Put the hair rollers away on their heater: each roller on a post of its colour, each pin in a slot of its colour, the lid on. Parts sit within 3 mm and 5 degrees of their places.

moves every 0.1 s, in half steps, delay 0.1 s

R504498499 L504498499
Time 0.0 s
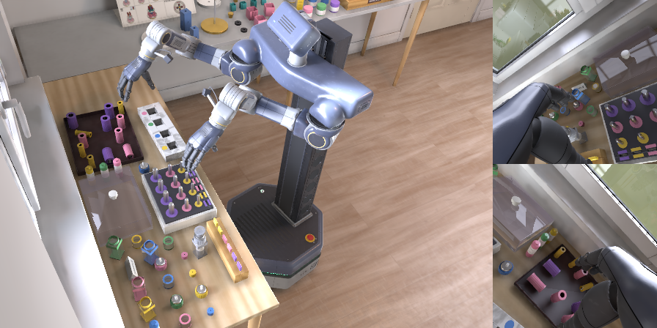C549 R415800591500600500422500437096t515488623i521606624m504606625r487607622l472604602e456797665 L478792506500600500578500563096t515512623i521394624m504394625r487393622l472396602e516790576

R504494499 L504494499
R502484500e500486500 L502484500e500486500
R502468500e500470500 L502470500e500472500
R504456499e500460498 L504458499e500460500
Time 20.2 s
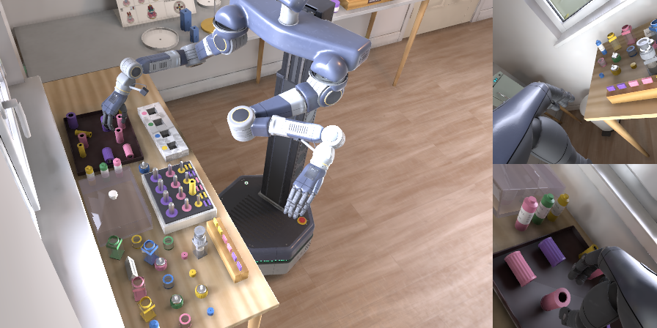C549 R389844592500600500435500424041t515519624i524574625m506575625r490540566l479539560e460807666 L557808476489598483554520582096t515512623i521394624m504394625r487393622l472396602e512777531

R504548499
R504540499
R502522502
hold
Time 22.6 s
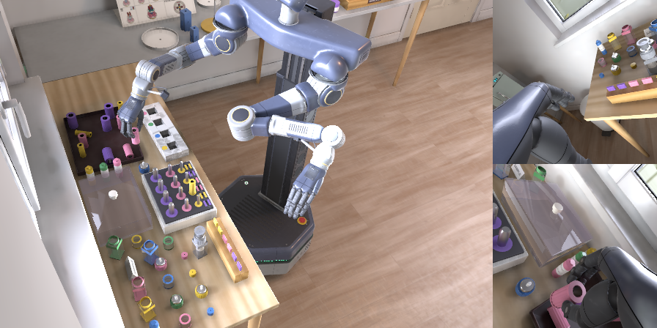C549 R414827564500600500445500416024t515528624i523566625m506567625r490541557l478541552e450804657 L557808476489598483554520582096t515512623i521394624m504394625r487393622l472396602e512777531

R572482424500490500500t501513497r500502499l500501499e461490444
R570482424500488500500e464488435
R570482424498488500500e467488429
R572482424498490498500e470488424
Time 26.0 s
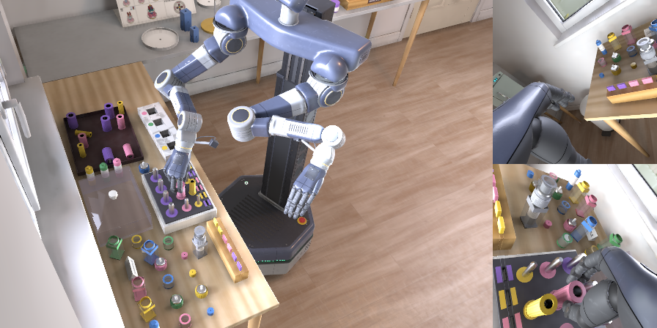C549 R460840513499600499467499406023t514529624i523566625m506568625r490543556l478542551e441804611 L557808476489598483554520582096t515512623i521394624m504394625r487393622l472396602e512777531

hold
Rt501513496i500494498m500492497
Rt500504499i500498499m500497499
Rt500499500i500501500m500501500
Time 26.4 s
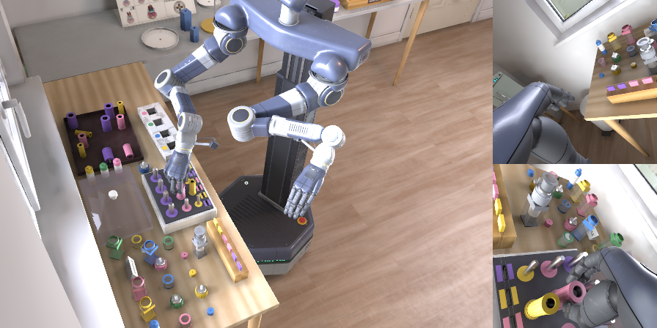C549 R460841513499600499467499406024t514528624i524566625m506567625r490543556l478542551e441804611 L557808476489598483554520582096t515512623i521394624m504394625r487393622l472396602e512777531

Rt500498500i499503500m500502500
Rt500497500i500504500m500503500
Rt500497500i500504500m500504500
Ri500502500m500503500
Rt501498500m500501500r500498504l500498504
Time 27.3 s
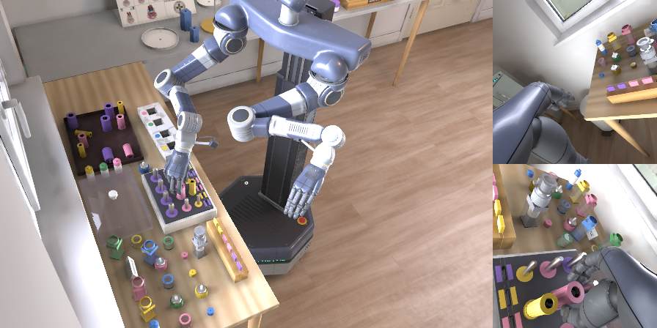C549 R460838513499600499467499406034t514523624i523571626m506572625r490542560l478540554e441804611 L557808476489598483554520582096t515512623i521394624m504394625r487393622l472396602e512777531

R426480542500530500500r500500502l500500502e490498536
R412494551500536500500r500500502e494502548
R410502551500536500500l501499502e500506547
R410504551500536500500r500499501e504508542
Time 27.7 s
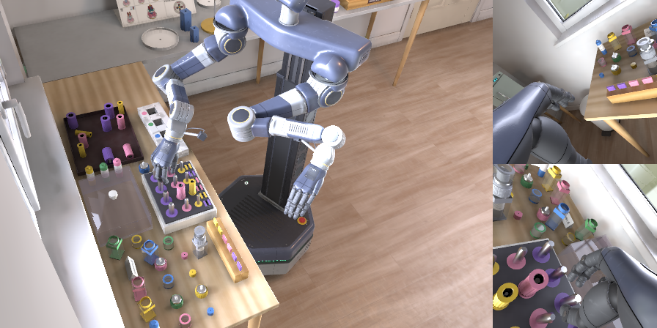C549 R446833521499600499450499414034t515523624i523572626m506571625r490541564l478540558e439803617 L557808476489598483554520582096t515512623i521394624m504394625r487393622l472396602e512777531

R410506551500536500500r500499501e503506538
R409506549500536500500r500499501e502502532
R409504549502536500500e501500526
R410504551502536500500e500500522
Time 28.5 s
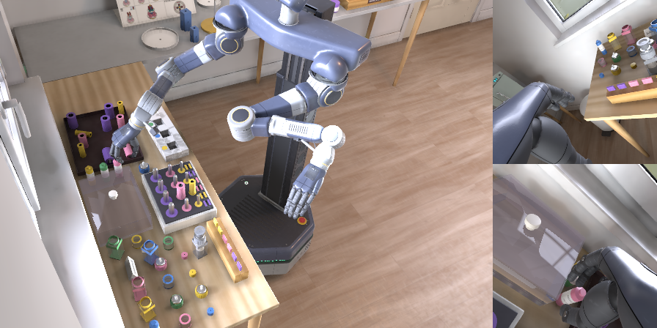C549 R405835542499600500412499453034t515523624i523572626m506571625r490540566l479539559e440804631 L557808476489598483554520582096t515512623i521394624m504394625r487393622l472396602e512777531

R411504549500536502500e490488500
R411504549500536502500e489486496
R410504551500536500500e486484492
R412504551500536500500e485482486
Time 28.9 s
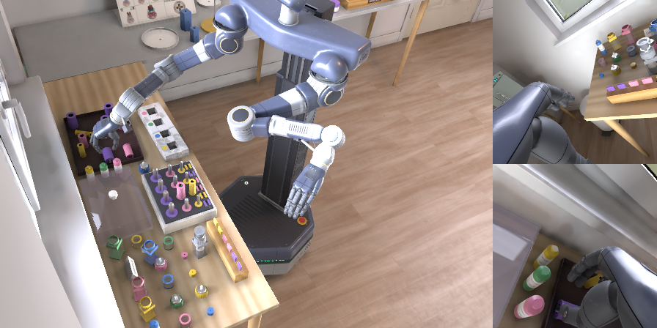C549 R385837553500600500402500479034t515523624i523572626m506571625r490540566l479539559e438801632 L557808476489598483554520582096t515512623i521394624m504394625r487393622l472396602e512777531

R411502549500536502500e483478483
R411504549500536502500e480474477
R417506548500534500500e481472473
R443520533500524500500
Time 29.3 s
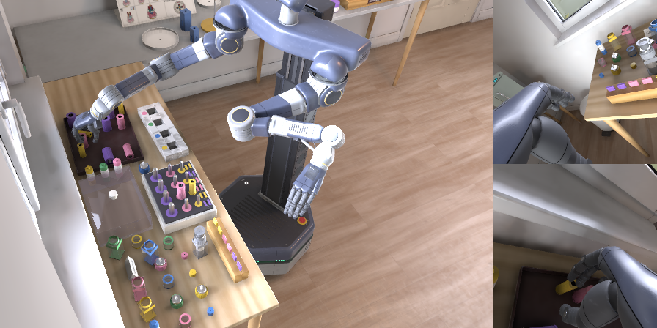C549 R365838564500600500400500507034t515523624i523572626m506571625r490540566l479539559e434797629 L557808476489598483554520582096t515512623i521394624m504394625r487393622l472396602e512777531

R471532518500514502500
R491524508
R500506502
hold
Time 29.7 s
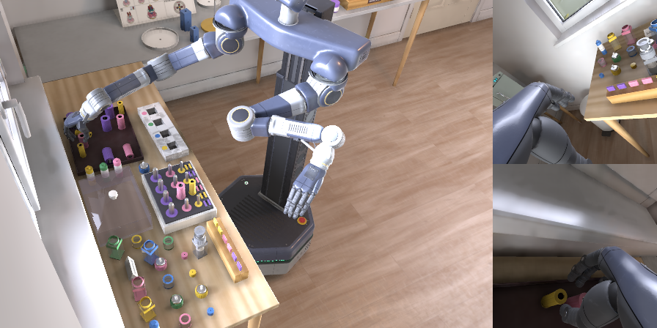C549 R356843569500600500402500519034t515523624i523572626m506571625r490540566l479539559e433795625 L557808476489598483554520582096t515512623i521394624m504394625r487393622l472396602e512777531

R504498499
hold
hold
R504498499
hold
R504496499
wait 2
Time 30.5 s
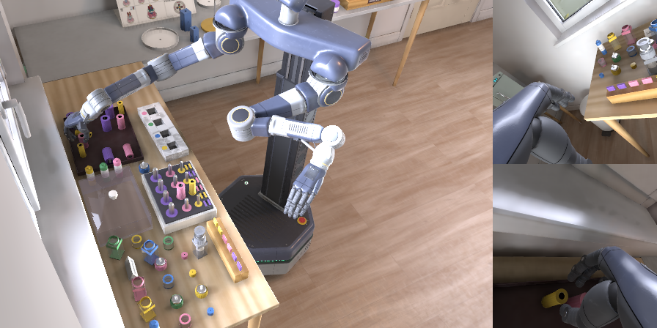C549 R356844569500600500402500519034t515523624i523572626m506571625r490540566l479539559e433795625 L557808476489598483554520582096t515512623i521394624m504394625r487393622l472396602e512777531

hold
R502520500
R502542502
R502548502
R502540502
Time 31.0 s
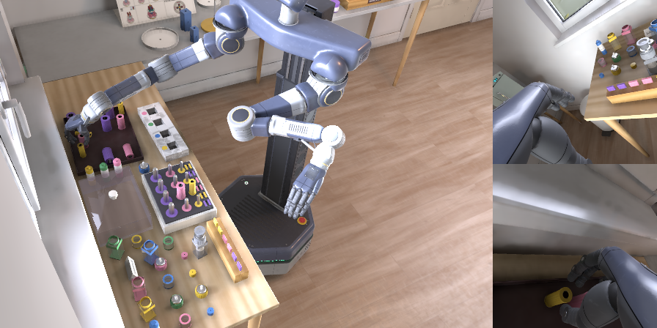C549 R356848569500600500402500519034t515523624i523572626m506571625r490540566l479539559e434797625 L557808476489598483554520582096t515512623i521394624m504394625r487393622l472396602e512777531

R504522499
R504506499
hold
Rt500503501i500495500m501495500
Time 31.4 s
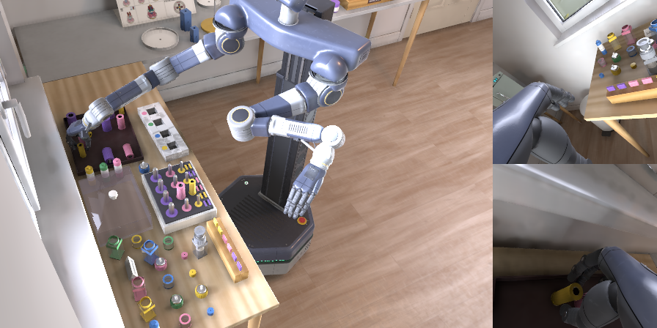C549 R356854569500600500402500519034t515523624i523572626m506571625r490540566l479539559e435798623 L557808476489598483554520582096t515512623i521394624m504394625r487393622l472396602e512777531

Rt500511501i500487500m501488500
Rt500511500
Rt500506499i500496499m500497499
Rt501512496i499495498m499495497r500500498l500501498
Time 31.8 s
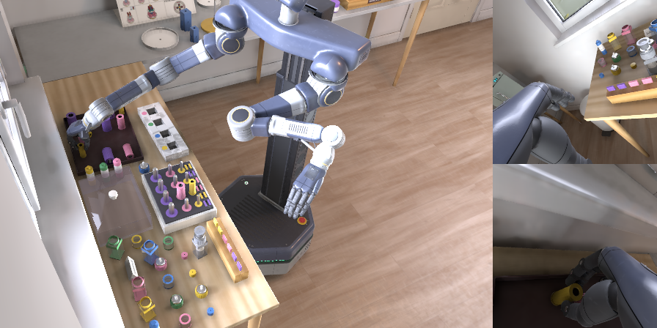C549 R356854569500600500402500519019t515529625i524562626m507563626r490540566l479539559e435798623 L557808476489598483554520582096t515512623i521394624m504394625r487393622l472396602e512777531

Rt502520493i499492497m499492496r500500497l501500497
R502492502t502520493i498490496m499491496l501500497
R504466501i498489496m500490496r500500497l501501497
R509436504t501518494r500500497l501500498e488482514
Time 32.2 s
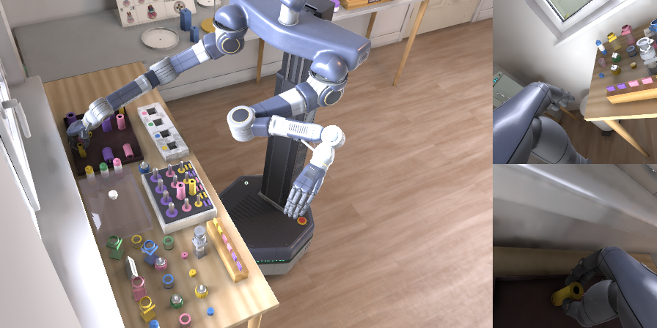C549 R356854569500600500402500519016t516532624i524563626m506563625r490540563l479539557e435798624 L557808476489598483554520582096t515512623i521394624m504394625r487393622l472396602e512777531

R527416513l500500498e492486532
R549410522r500500497l500500498e498494543
R571418520500494500500
R585432511500486500500r500501497l500501498
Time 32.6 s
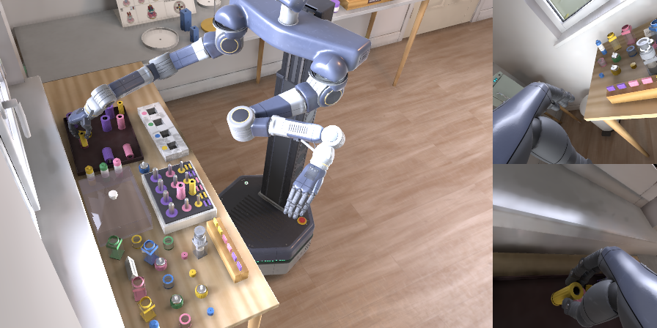C549 R362838571500600500402500519016t516532624i524562625m507562625r490540560l479539554e434796631 L557808476489598483554520582096t515512623i521394624m504394625r487393622l472396602e512777531

R596454491500474498500
R599472472500466498500e516516523
R597486462502462498500r499501499l500501499e513514516
R594490459502460500500e512514508
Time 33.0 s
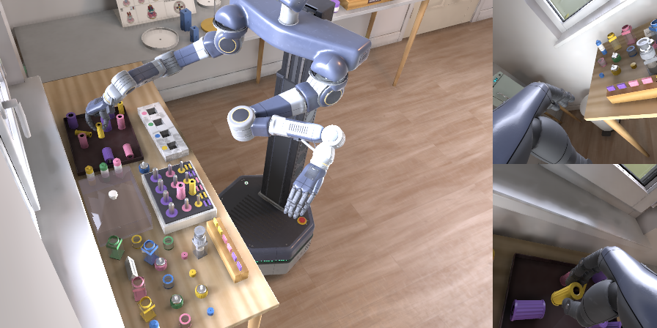C549 R381827570499600499400499502016t516532624i524562625m507562625r490541557l479540552e438800639 L557808476489598483554520582096t515512623i521394624m504394625r487393622l472396602e512777531

R592492459500460498500e511514504
R590492459500462498500r500501499l500501499e510510500
R592492457500462498500e507508495
R592492457500460500500e503506491
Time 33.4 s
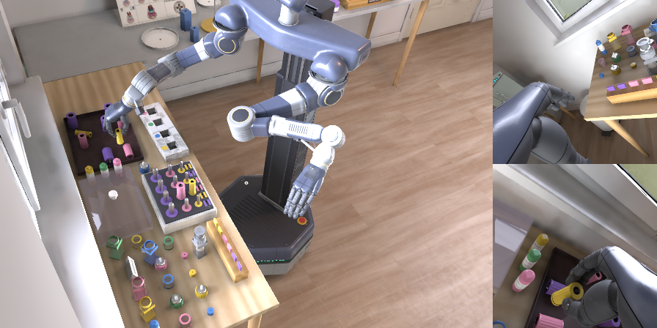C549 R400825561500600500404500473016t516532624i524562625m507562625r490542557l478542551e441803641 L557808476489598483554520582096t515512623i521394624m504394625r487393622l472396602e512777531

R590492457500460500500e500506488
R590492457500462500500e497502484
R590492459500462498500e496500480
R590492459500462498500e494500477
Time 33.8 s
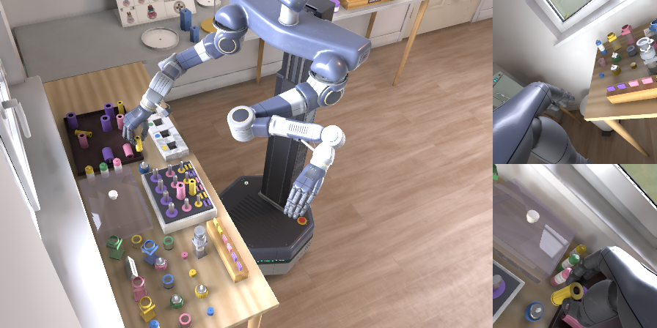C549 R420824552499600500416499446016t516532624i524562625m507562625r490542556l478542551e441804638 L557808476489598483554520582096t515512623i521394624m504394625r487393622l472396602e512777531

R590492459500462500500e493498471
R590492459500462500500e492494467
R588492460500462500500e491494463
R588492460500460498500e490494457
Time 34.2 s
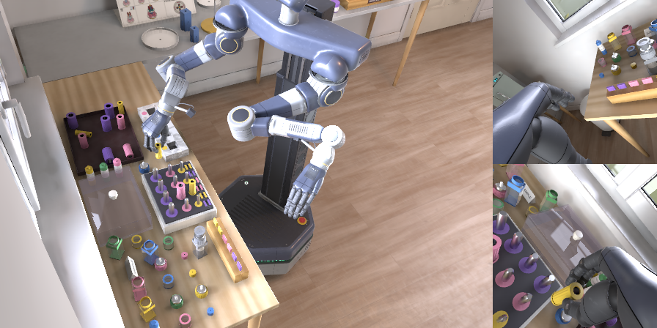C549 R439822542500600500435500424016t516532624i524562625m507562625r490542556l478542551e440804632 L557808476489598483554520582096t515512623i521394624m504394625r487393622l472396602e512777531

R588492460500462498500e491492453
R583494463498466500500t500518494r500501500e494492454
R564508472498472500500
R542520482500482500500
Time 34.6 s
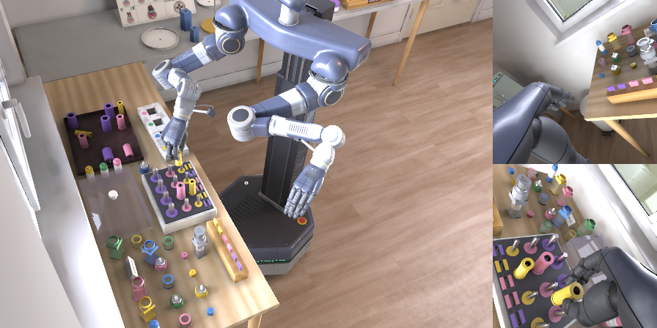C549 R458821533500600500459500409016t515532624i524562625m507562625r490542556l478542551e438802622 L557808476489598483554520582096t515512623i521394624m504394625r487393622l472396602e512777531

R521516492500492500500
hold
hold
R500498502500500498500
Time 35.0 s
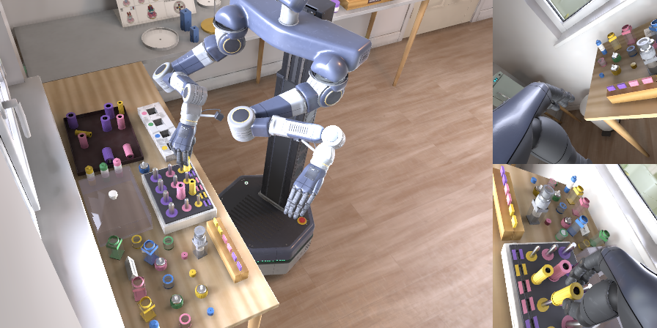C549 R464824531499600500467500405016t515532624i524562625m507562625r490543556l478542551e439803620 L557808476489598483554520582096t515512623i521394624m504394625r487393622l472396602e512777531

hold
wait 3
R500500502
hold
R500500502
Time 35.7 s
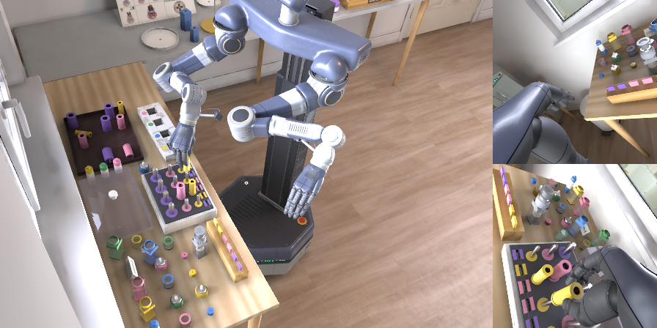C549 R464824531500600500467500405016t515532624i524562625m507562625r490543556l478542551e439803620 L557808476489598483554520582096t515512623i521394624m504394625r487393622l472396602e512777531

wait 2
R502512502
R503526504498500502500
R502532502
R502532502
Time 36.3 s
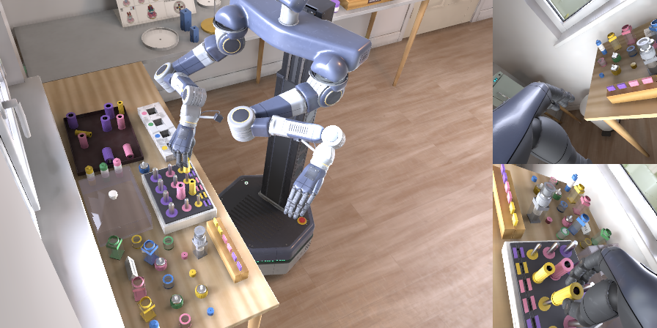C549 R464827531500600500467500405016t515532624i524562625m507562625r490543556l478542551e440805622 L557808476489598483554520582096t515512623i521394624m504394625r487393622l472396602e512777531

R502540502
R500548502e514514520
R500544502
R500534502
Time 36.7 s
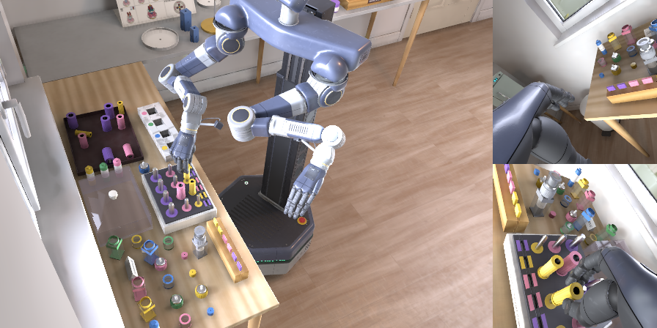C549 R464836531499600499467499405016t515532624i524562625m507562625r490543556l478542551e443808626 L557808476489598483554520582096t515512623i521394624m504394625r487393622l472396602e512777531

R502520502
hold
hold
Rt500514496i499492498m499493498
